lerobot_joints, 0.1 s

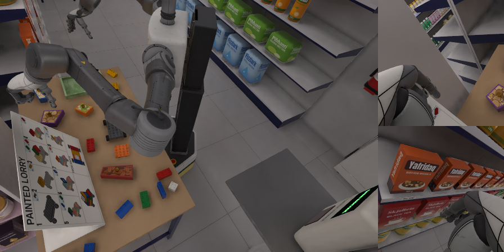R joints 91 58 -68 121 -111 100 -80, 528 -140 222, -1 0 -100, 93 -36 -1, 104, tips 9 -10 133, 25 112 135, 7 113 135, -11 113 131. L joints -44 97 62 136 85 -68 49, 452 446 293, 1 -4 -100, -100 -4 0, 57, tips 10 -1 134, 16 -101 135, 7 -47 80, -11 -44 71. Torso joints 614. Base. Camera 9 938 867, -12 -62 -77, -99 -2 16
{"right_j1.pos": 90.8, "right_j2.pos": 58.4, "right_j3.pos": -67.7, "right_j4.pos": 121.2, "right_j5.pos": -111.0, "right_j6.pos": 99.9, "right_j7.pos": -79.9, "right_grip.pos": 100, "right_thumb_x.pos": 8.8, "right_thumb_y.pos": -10.0, "right_thumb_z.pos": 133.1, "right_index_x.pos": 24.9, "right_index_y.pos": 112.2, "right_index_z.pos": 134.9, "right_middle_x.pos": 6.5, "right_middle_y.pos": 112.7, "right_middle_z.pos": 135.3, "right_ring_x.pos": -11.4, "right_ring_y.pos": 113.1, "right_ring_z.pos": 131.3, "left_j1.pos": -43.9, "left_j2.pos": 96.9, "left_j3.pos": 61.8, "left_j4.pos": 135.9, "left_j5.pos": 85.5, "left_j6.pos": -68.2, "left_j7.pos": 48.6, "left_grip.pos": 55, "left_thumb_x.pos": 10.4, "left_thumb_y.pos": -0.8, "left_thumb_z.pos": 133.8, "left_index_x.pos": 16.1, "left_index_y.pos": -100.5, "left_index_z.pos": 135.5, "left_middle_x.pos": 6.6, "left_middle_y.pos": -46.8, "left_middle_z.pos": 80.4, "left_ring_x.pos": -11.1, "left_ring_y.pos": -43.8, "left_ring_z.pos": 71.3, "t1.pos": 613.7, "forward.pos": 0.0, "left.pos": 0.0, "turn_left.pos": 0.0}

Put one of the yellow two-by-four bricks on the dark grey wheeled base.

{"right_j1.pos": 90.8, "right_j2.pos": 58.4, "right_j3.pos": -67.8, "right_j4.pos": 121.1, "right_j5.pos": -111.1, "right_j6.pos": 99.8, "right_j7.pos": -80.0, "right_grip.pos": 100, "right_thumb_x.pos": 8.8, "right_thumb_y.pos": -9.9, "right_thumb_z.pos": 133.1, "right_index_x.pos": 24.9, "right_index_y.pos": 112.2, "right_index_z.pos": 134.9, "right_middle_x.pos": 6.5, "right_middle_y.pos": 112.7, "right_middle_z.pos": 135.4, "right_ring_x.pos": -11.4, "right_ring_y.pos": 113.0, "right_ring_z.pos": 131.4, "left_j1.pos": -45.1, "left_j2.pos": 87.9, "left_j3.pos": 67.3, "left_j4.pos": 134.1, "left_j5.pos": 90.0, "left_j6.pos": -73.2, "left_j7.pos": 40.4, "left_grip.pos": 44, "left_thumb_x.pos": 10.4, "left_thumb_y.pos": -9.8, "left_thumb_z.pos": 134.8, "left_index_x.pos": 16.1, "left_index_y.pos": -91.5, "left_index_z.pos": 136.5, "left_middle_x.pos": 6.6, "left_middle_y.pos": -46.8, "left_middle_z.pos": 79.4, "left_ring_x.pos": -11.1, "left_ring_y.pos": -43.8, "left_ring_z.pos": 70.3, "t1.pos": 614.0, "forward.pos": 0.0, "left.pos": 0.1, "turn_left.pos": 0.0}
